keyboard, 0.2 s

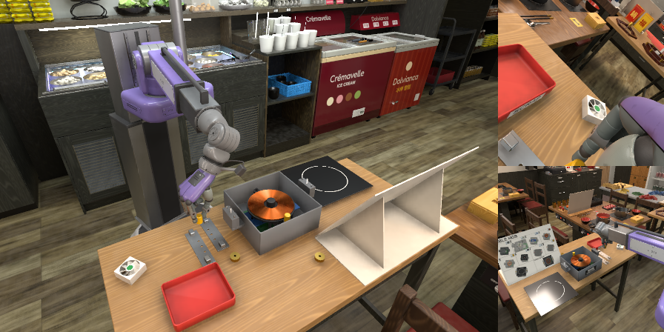R -140 564 619, 0 100 1, -76 1 -65, 0, tips 15 33 122, 16 61 122, 7 32 71, -8 29 65, -17 31 58. Base. Camera 668, 0 54 84, 100 0 0

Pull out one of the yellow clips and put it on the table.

> a23 f29 s25
